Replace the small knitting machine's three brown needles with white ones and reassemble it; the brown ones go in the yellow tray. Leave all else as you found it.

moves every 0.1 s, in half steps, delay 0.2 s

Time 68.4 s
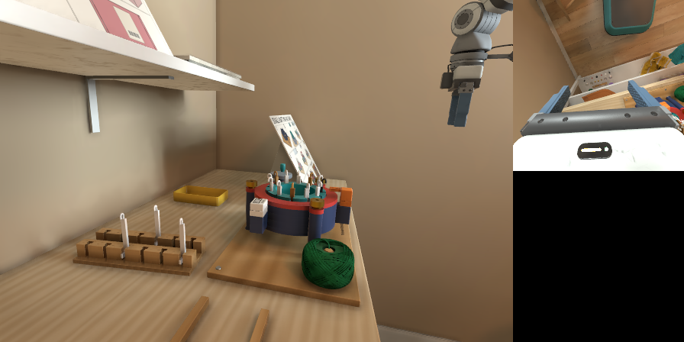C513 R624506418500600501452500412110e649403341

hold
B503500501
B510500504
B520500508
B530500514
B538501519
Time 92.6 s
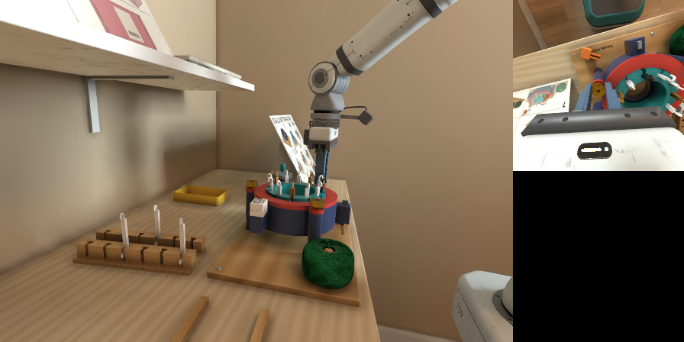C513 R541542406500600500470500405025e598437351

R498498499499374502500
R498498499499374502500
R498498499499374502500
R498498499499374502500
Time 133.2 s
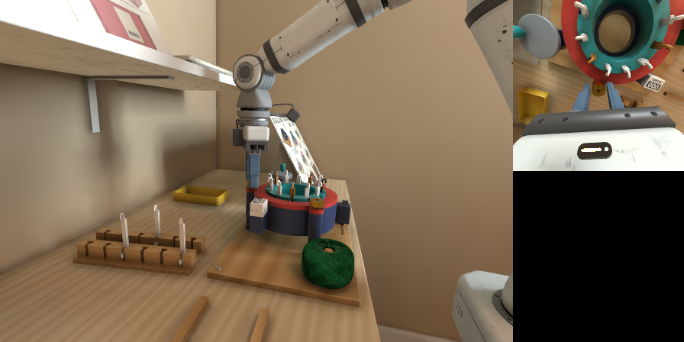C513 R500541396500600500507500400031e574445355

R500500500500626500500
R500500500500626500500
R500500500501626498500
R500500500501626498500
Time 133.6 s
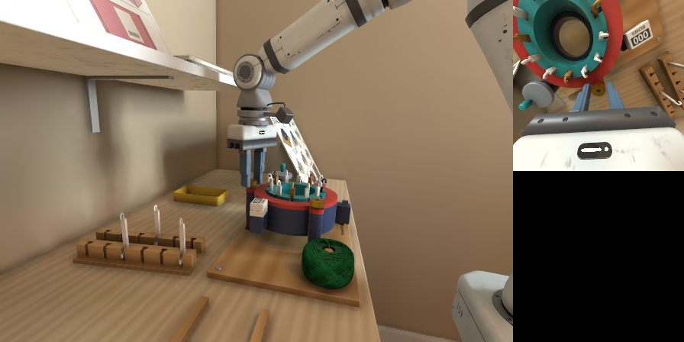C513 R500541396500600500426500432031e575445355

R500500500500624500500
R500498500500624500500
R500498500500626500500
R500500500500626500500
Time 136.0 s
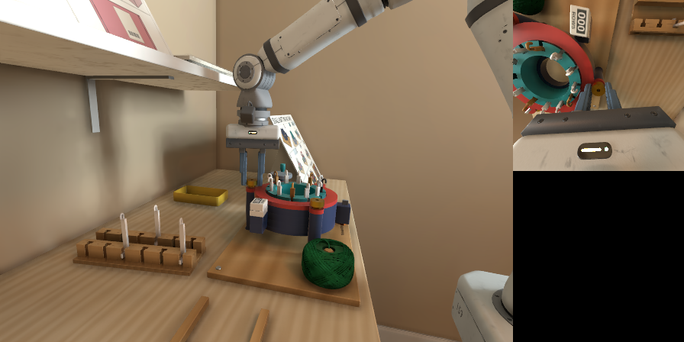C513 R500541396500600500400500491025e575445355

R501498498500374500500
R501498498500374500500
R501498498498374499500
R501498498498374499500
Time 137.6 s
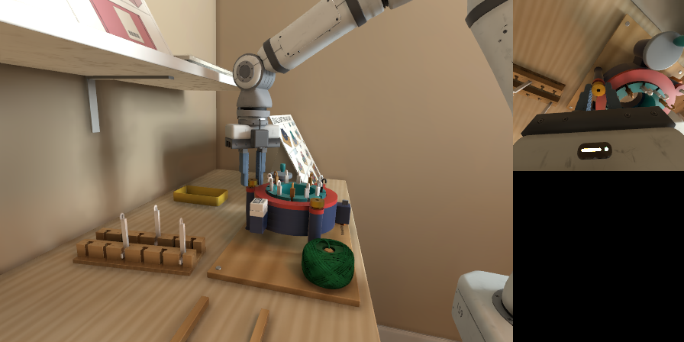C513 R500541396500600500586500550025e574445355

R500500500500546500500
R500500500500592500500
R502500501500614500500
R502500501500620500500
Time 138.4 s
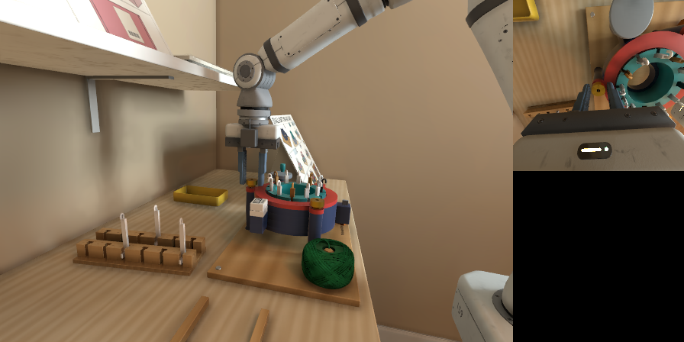C513 R500541396500600500595500468031e575445355

R500498500500620500500
R500500500500618500500
R500500500500618500500
R500500500500620500500
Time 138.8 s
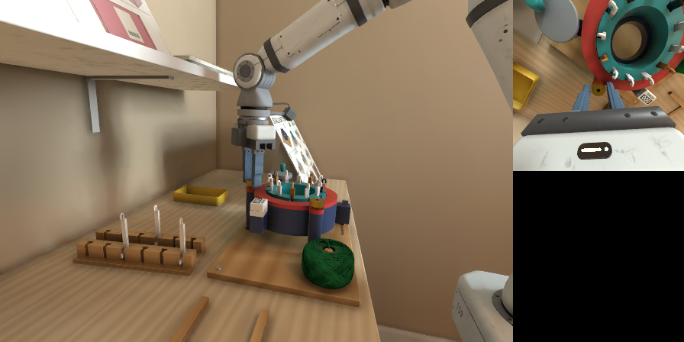C513 R500541396500600500539500408031e575445355

R500500500500620500500
R500500500500618500500
R500500500500618500500
R501500498500618500500
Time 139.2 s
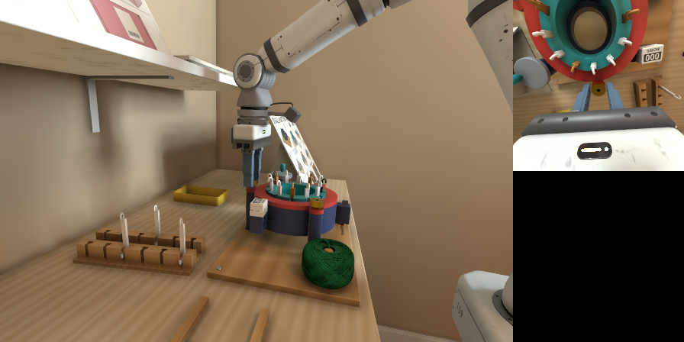C513 R500541396499600500456500410031e575445355

R501500498498620499500
R500498500500620500500
R499498502500620500500
R500500500500618500500
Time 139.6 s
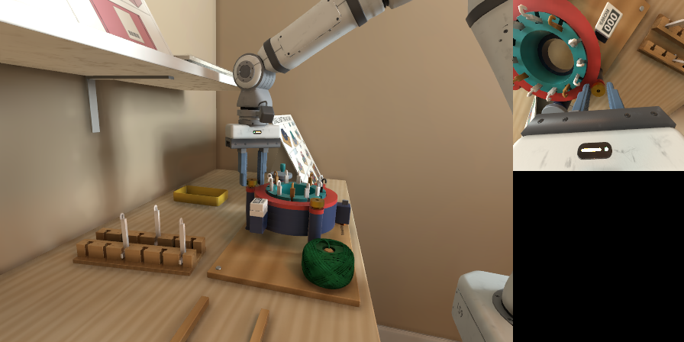C513 R500541395500600500404500474031e575445355

R502500501500618500500
R502500501500610500500
R500498500500572500500
R500500500500530500500
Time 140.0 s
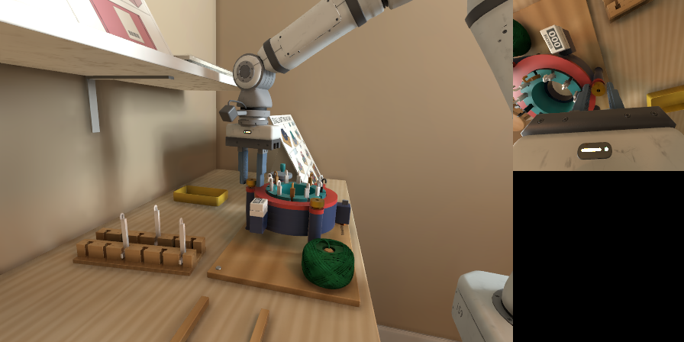C513 R500541396500600500416500554031e575445355

hold
hold
R500498500500496500469
R500500500500486500500
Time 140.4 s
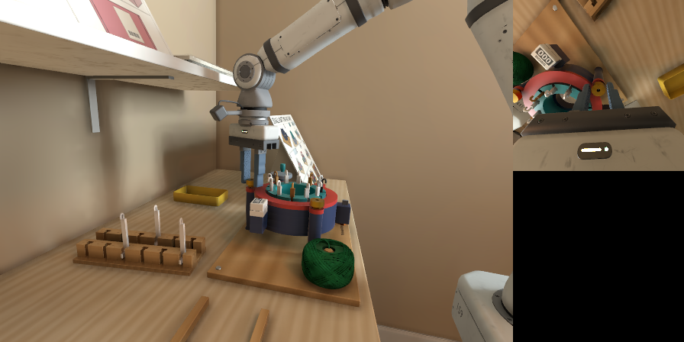C513 R500541396500600500430500572031e575445355

R500500500500450500500
R501500498500412500500
R500500500500390500500
R500500500500386500500
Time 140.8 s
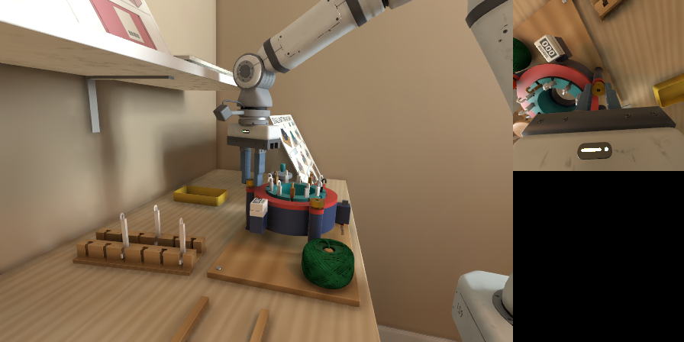C513 R500541396500600500415500553023e575445355

R500500500500384500500
R501500498500384500500
R501500498500386500500
R501500498498386499500
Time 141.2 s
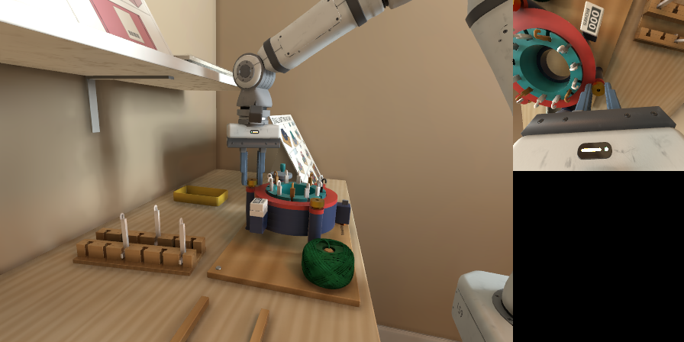C513 R500541396500600500401500485023e575445355

R501500498498386499500
R501500498500386500500
R501500498500386500500
R500500500498384499500
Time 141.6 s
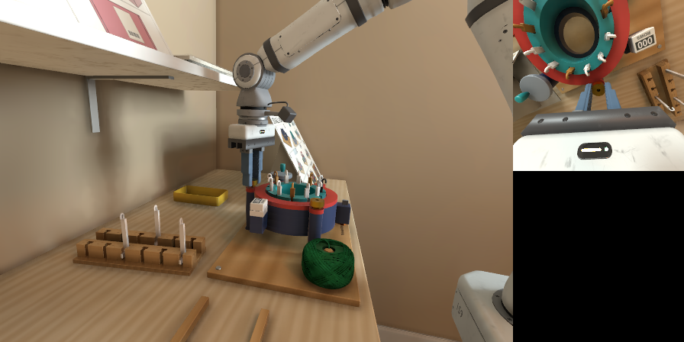C513 R500541396500600500452500412023e575445355

R500500500498384499500
R500500500500386500500
R500500500500386500500
R500500500498386499500
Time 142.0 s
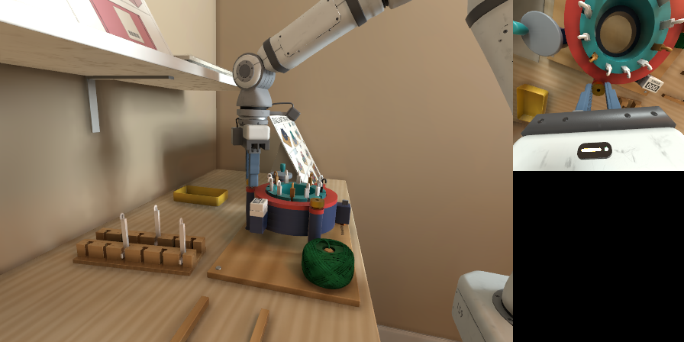C513 R500541396500600500531500405023e574445355

R500500500498386499500
R500498500500386500500
R500498500500384500500
R500498500498384499500
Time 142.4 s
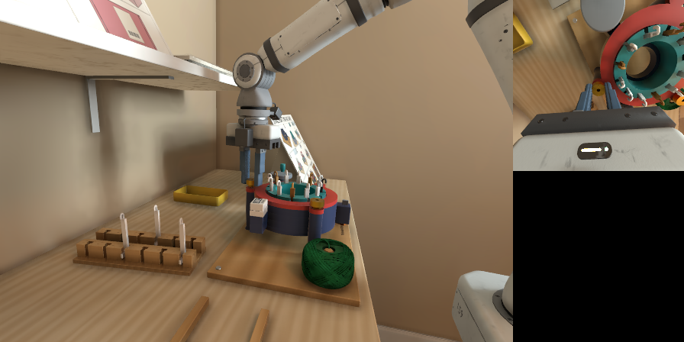C513 R500541396500600500590500457023e575445355

R500496500498386499500
R500496500500394500500
R500496500500430500500
hold
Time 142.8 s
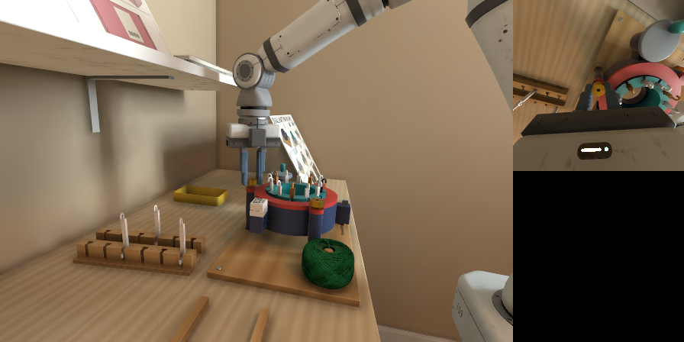C513 R500540396500600500593500537023e575445355

hold
hold
R500486500500504500500
R500472500500510500500
R500458500500526500500
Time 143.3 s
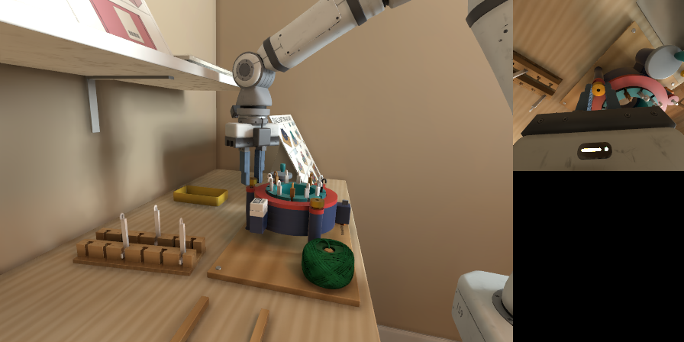C513 R500540396500600500583500555023e575445355

R501454498500542500500
R498458490500554500500
R494468480500560500500
R488484459500568500500
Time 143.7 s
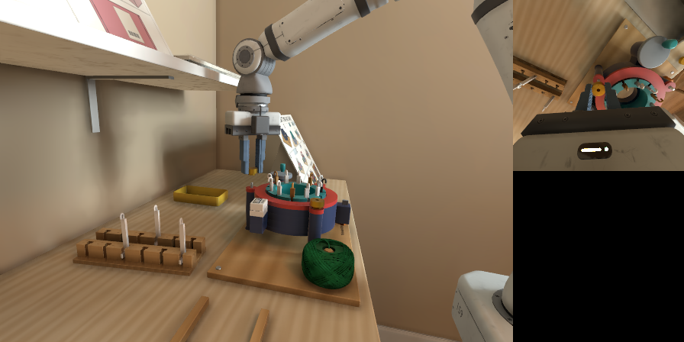C513 R500533396500600500592500540023e577444354

R483494440500578500500
R479500420500592500500
R474502412500604500500
R472502411500608500500
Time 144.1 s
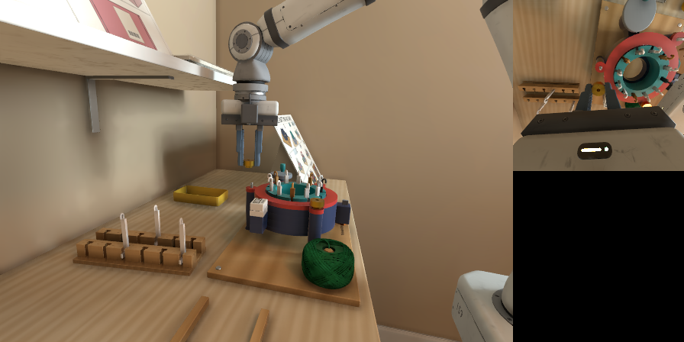C513 R498529388500600500600500493023e578443351

R476504417498604499500
R483520440498594499500
R490538465500588500500
R496560485500590500500
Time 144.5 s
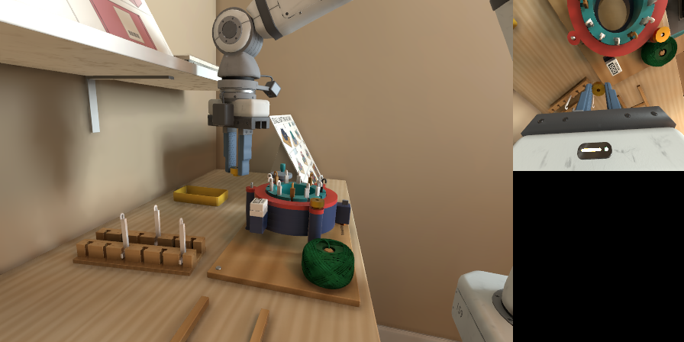C513 R493529370500600500569500427023e577442345

R500572496500592500500
R502570501500582500500
R500562500500568500500
R501560498501546503500
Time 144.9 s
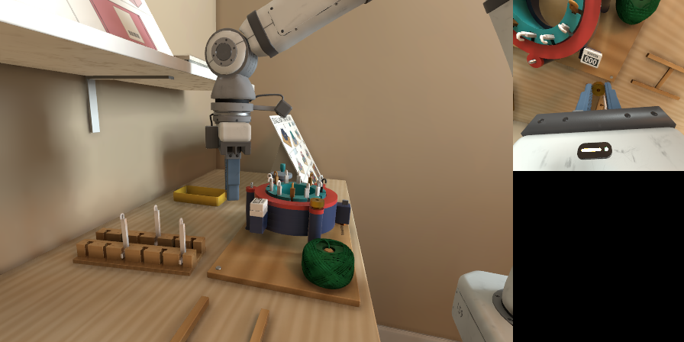C513 R492540365500600500511500401023e573444344

R501566498500526500500
R500572500500510500500
R502574501
R502558501
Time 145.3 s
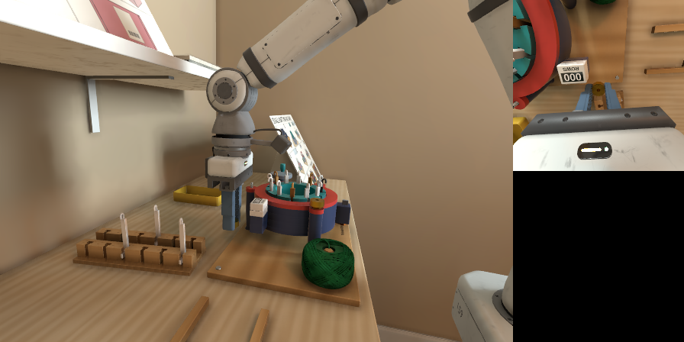C513 R492552365500600500477500403023e568447345

R502534501
R500514500
R500504500500500500510
hold
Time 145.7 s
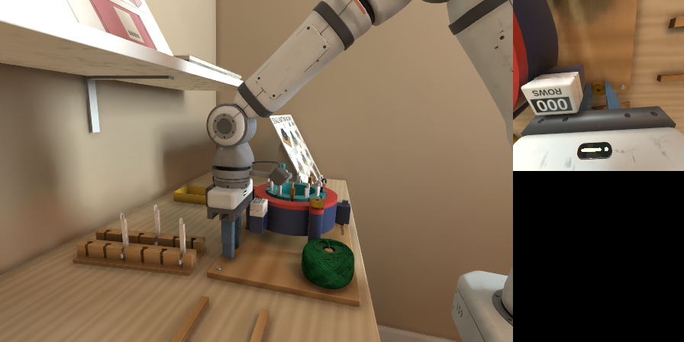C513 R492566365500600500475500403023e562450347

hold
hold
hold
hold
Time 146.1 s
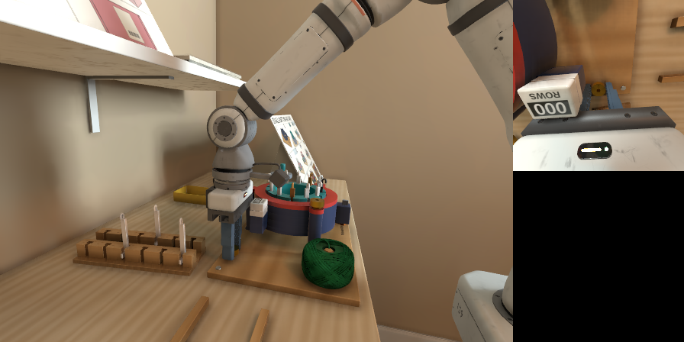C513 R492567365500600500475500403032e562451347

hold
hold
R500484500
R500466500
R500434500
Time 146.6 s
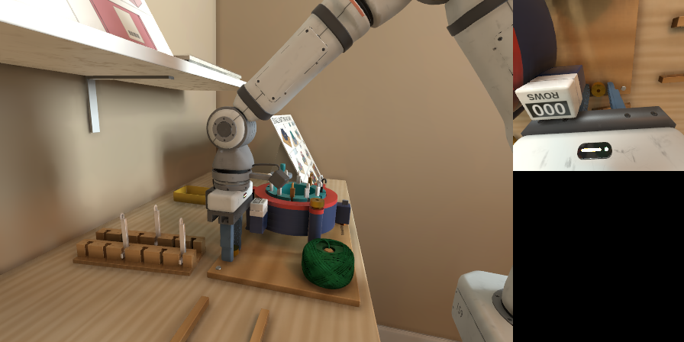C513 R492567365500600500475500403033e562451347

R500410500
R500398500
R500404500500504500500
R500426500500516500500
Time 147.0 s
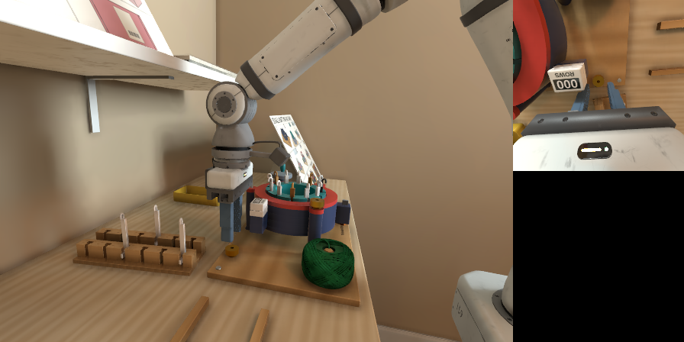C513 R492555365500600500475500403033e567447345

R500448500500532500500
R500458500500554500500
R500456500500572500500
R511456500500590500500
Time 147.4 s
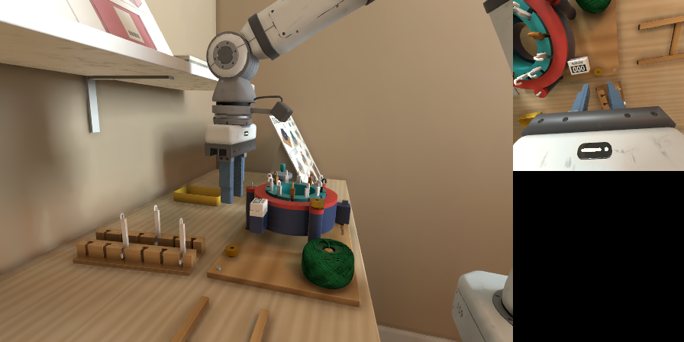C513 R492538365500600500464500407033e574443344

R524462500501604498497
R544478500501612498500
R557492500500612500500
R566500499500612500500
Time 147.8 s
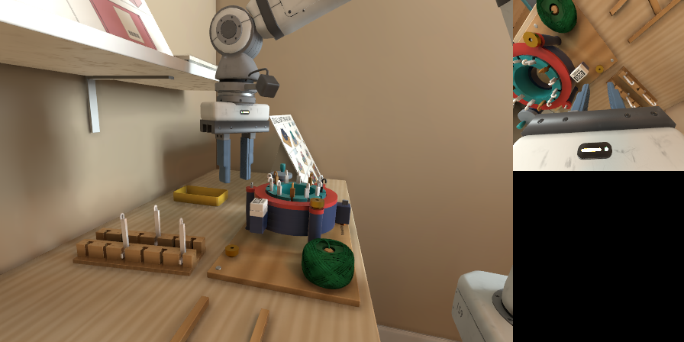C513 R494530365500600500417500445033e578441343

R568500500500614500500
R568500500500614500500
R568500500500614500500
R568502500501612498500
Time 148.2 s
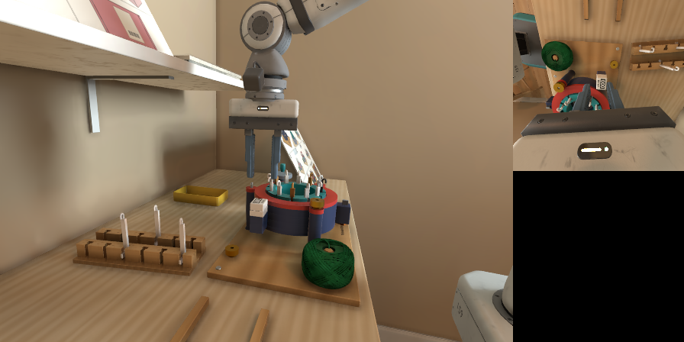C513 R507529365500600500402500522030e589437341

R565502501501610498500
R559500500500600500500
R551500499500586500500
R539502500500566500500
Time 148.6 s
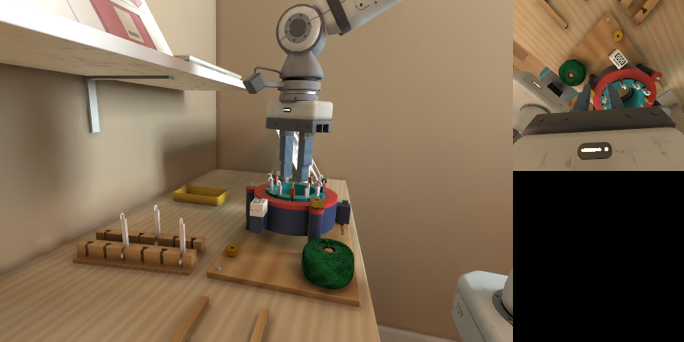C513 R521530365500600500448500585030e601435338

R528504502501548498500
R515512500501528498500
R507518499500512500500
R503516499500504500500
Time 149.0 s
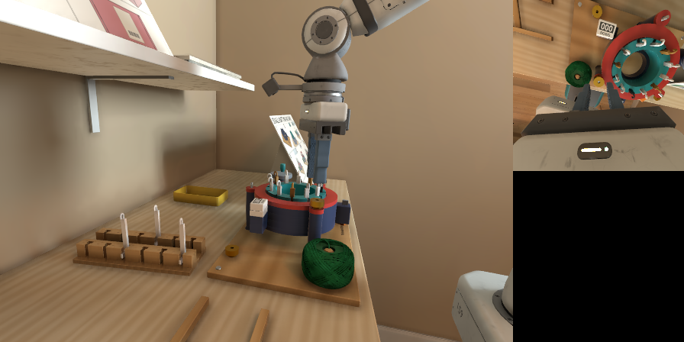C513 R530530366500600500496500600030e608434336

hold
hold
hold
hold
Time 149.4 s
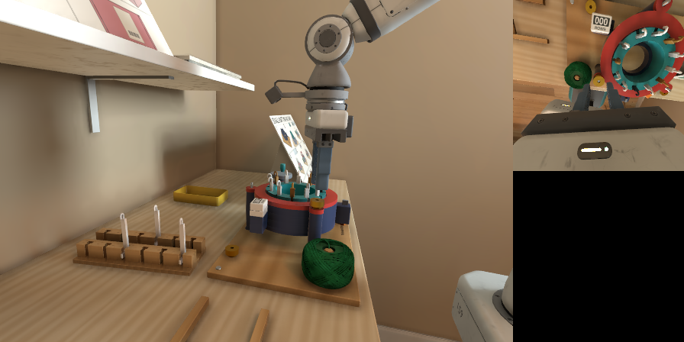C513 R531533365500600500502500600030e608434336

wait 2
R499508502
R499518502
R500532500
R500540500
R500536500
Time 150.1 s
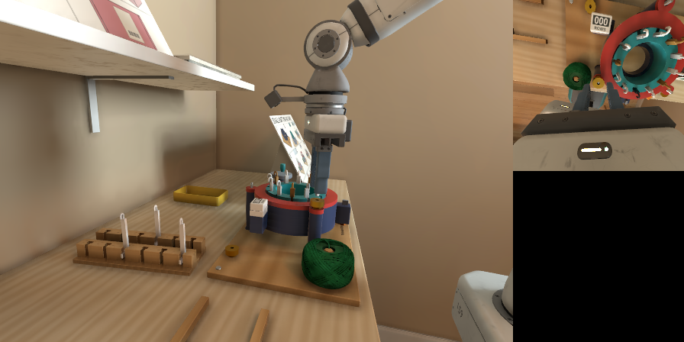C513 R530535366500600500502500600030e607434336

R500526500
hold
hold
R500500500
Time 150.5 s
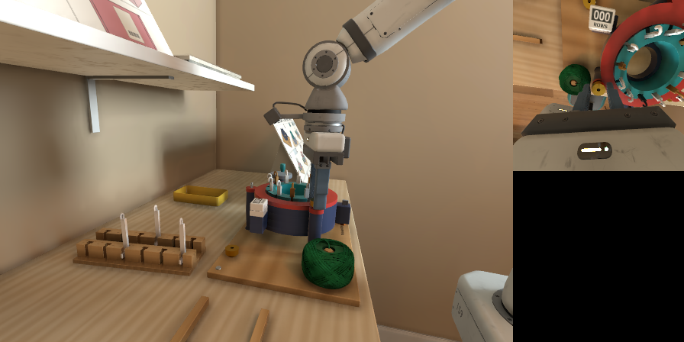C513 R530542366500600500502500600030e603434338

hold
R500500500500500500470
R500500500500496500500
R500500500500486500500
R500500500500448500500
R500500500500408500500
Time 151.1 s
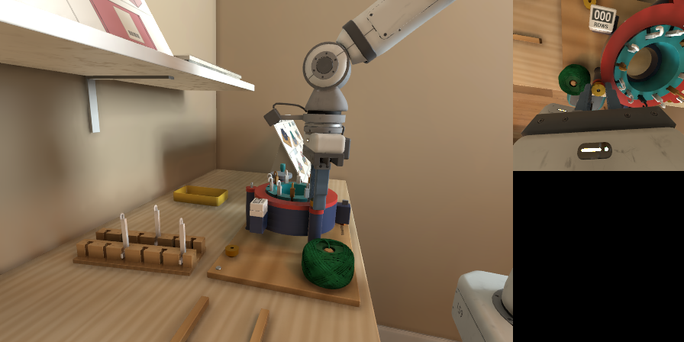C513 R530542366500600500500500600024e603434338

R500500500500384500500
R500500500500380500500
R500500500500380500500
R500500500500380500500
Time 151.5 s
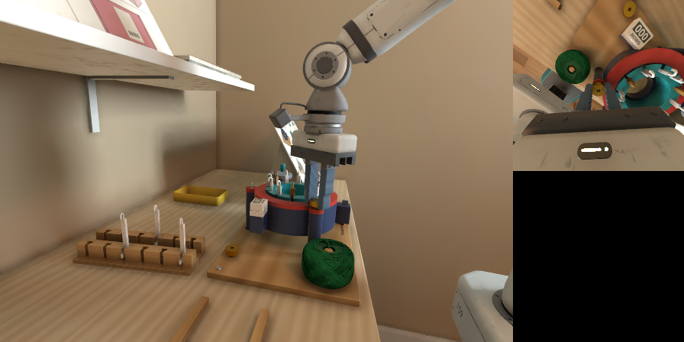C513 R530542366500600500439500579023e603434338

R500500500500378500500
R500500500500378500500
R500500500501380498500
R500500500501380498500
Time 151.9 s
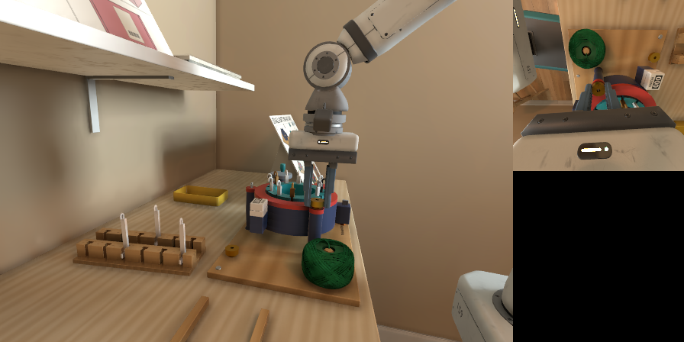C513 R530542366500600501400500505023e603434338

R500500500500380500500
R500500500500380500500
R500498500501378498500
R500498500501378498500
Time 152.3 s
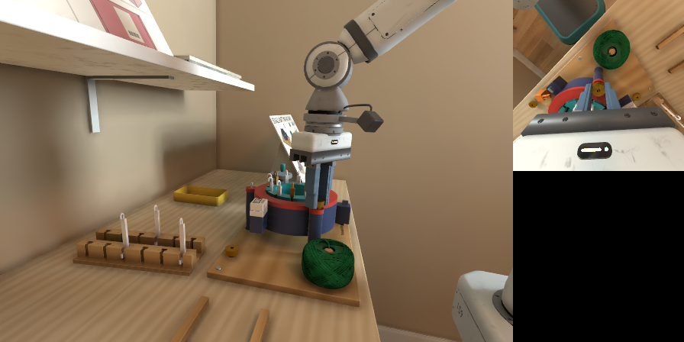C513 R530542366499600501430500428023e604434337

R500498500500380500500
R500498500500380500500
R500498500500380500500
R500498500500380500500
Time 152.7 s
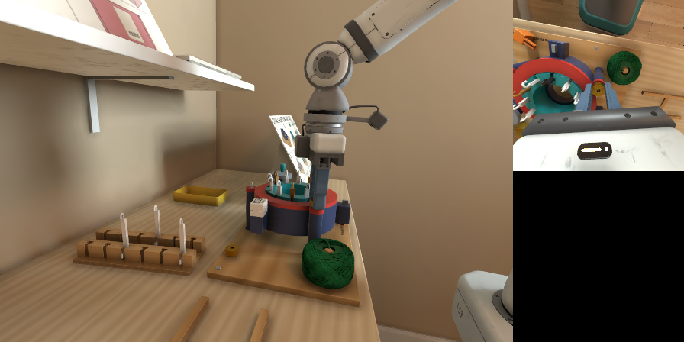C513 R530542366499600501509501400023e604434337

R500498500500378500500
R500498500500378500500
R500498500500380500500
R500498500500380500500
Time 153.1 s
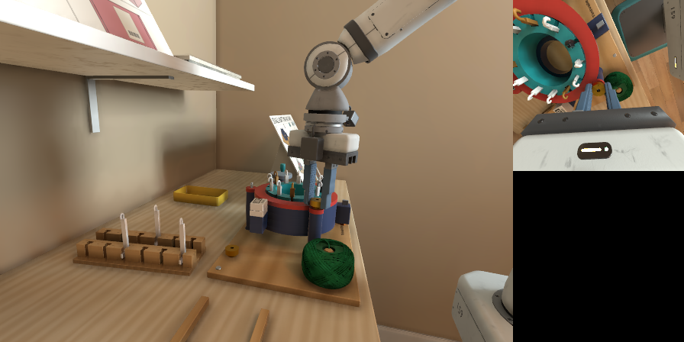C513 R530542366499600500582501443023e604434338

R500498500500380500500
R500498500500378500500
R500498500500378500500
R500498500500388500510
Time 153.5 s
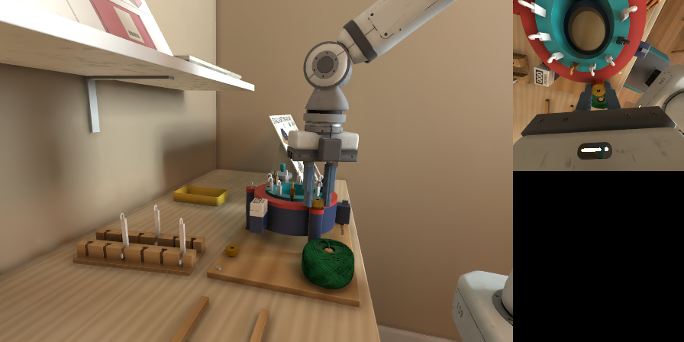C513 R530542366499600500597501524023e604434338

R500498500500430500508
R500498500500484500500
R500500500500548500500
R500500500500598500500
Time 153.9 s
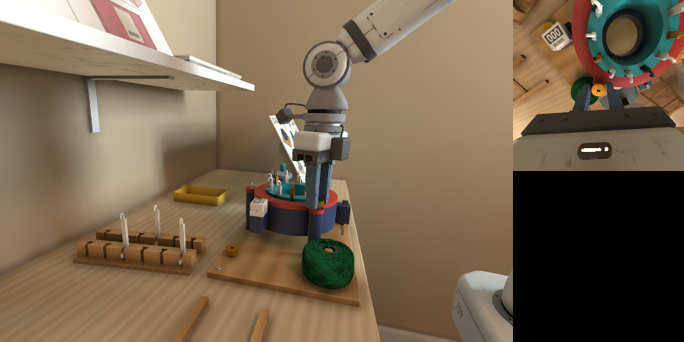C513 R530542366500600500564500577031e603434338

R500500500500622500500
R500500500500626500500
R500500500500626500500
R500500500500626500500
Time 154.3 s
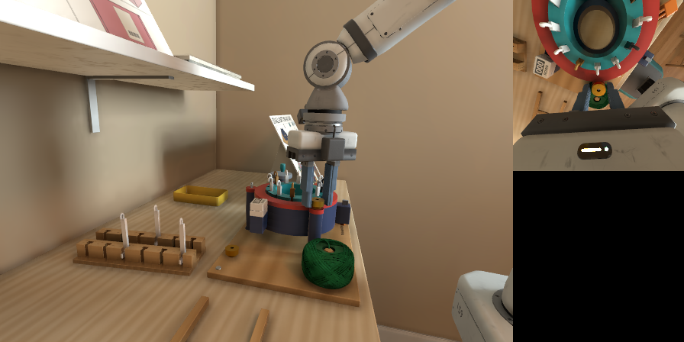C513 R530542366499600500598501520031e604434338

R500500500500624500500
R500500500500624500500
R500500500500626500500
R500500500500626500500
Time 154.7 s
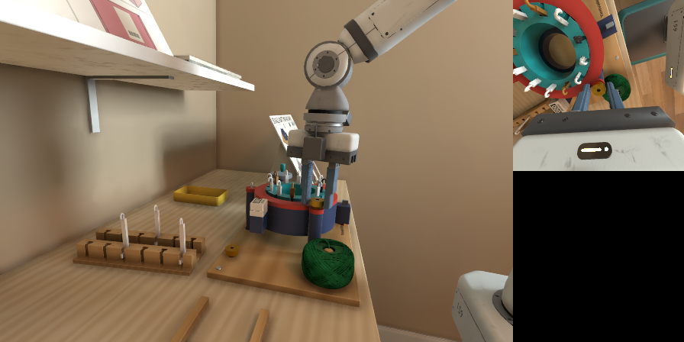C513 R530542366499600500577501436031e604434338

R500500500500626500500
R500500500500626500500
R500498500500626500500
R500498500500626500500
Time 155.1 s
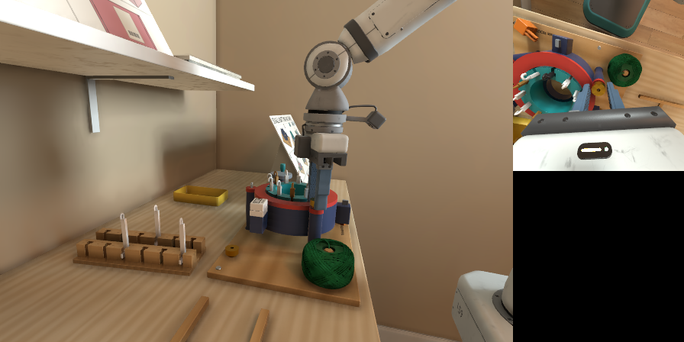C513 R530542366499600501498501400031e604434337

R500500500500626500500
R500500500500624500500
R500500500500624500500
R502500501499626502500
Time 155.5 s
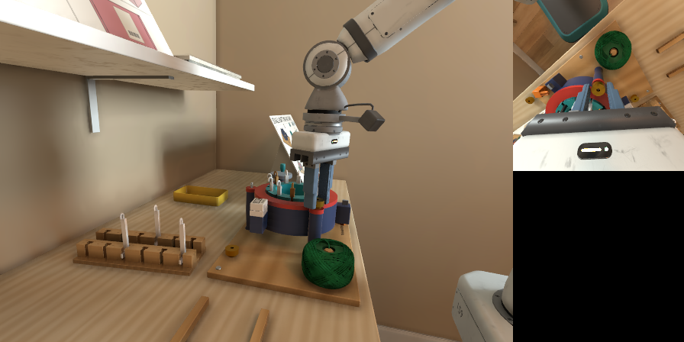C513 R530542366500600501420501440031e604434337

R500500500499626502500
R500500500500626500500
R500500500500626500500
R500500500500626500500
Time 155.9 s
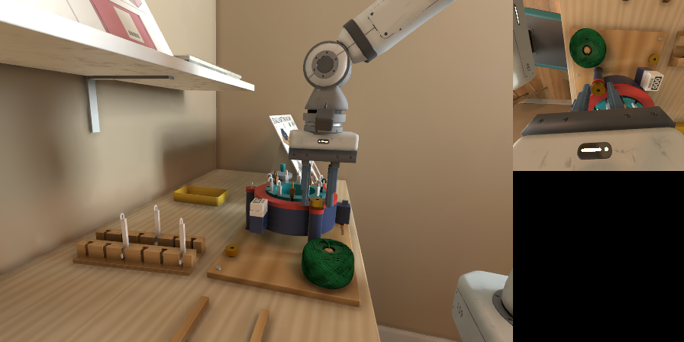C513 R530542366500600501401500513031e603434338

R501498498500626500500
R500500500500616500500
R500500500500576500500
hold
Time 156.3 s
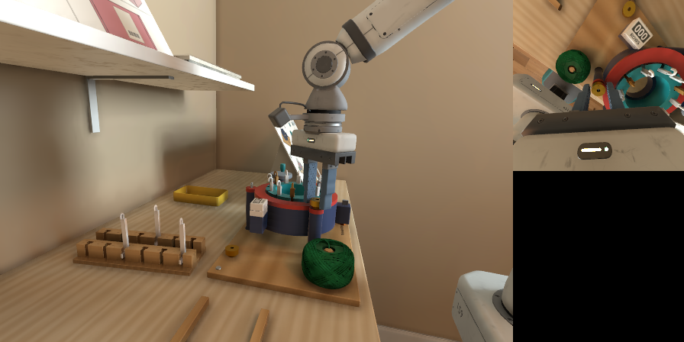C513 R530542366500600500458500591031e603434338

hold
hold
R500500500500496500469
R500500500500486500500
R500500500500446500500
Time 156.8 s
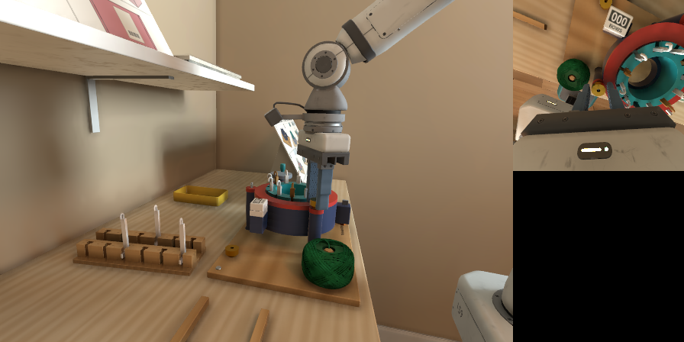C513 R530542366500600500480500598031e603434338

R500498500500404500500
R500498500500380500500
R500500500500376500500
R500500500500374500500
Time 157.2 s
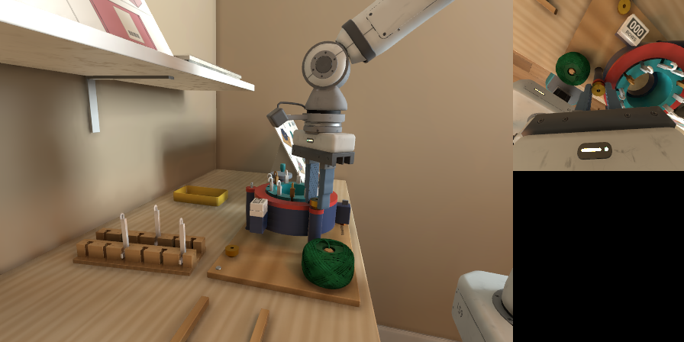C513 R530542366500600500446500584024e603434338

R500500500500374500500
R500500500500374500500
R500500500500374500500
R500500500500374500500
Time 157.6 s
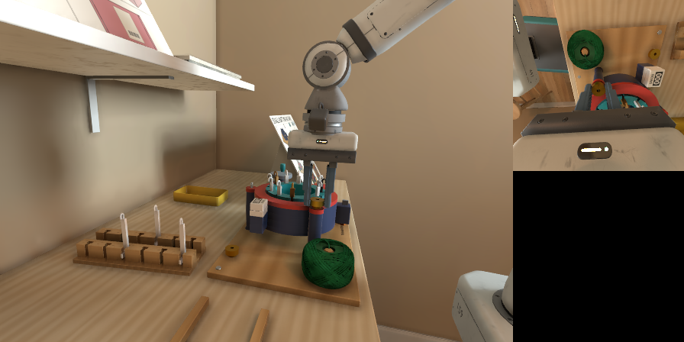C513 R530542366500600501401500511024e603434338

R500500500500374500500
R500500500500374500500
R500500500500374500500
R500500500500376500500
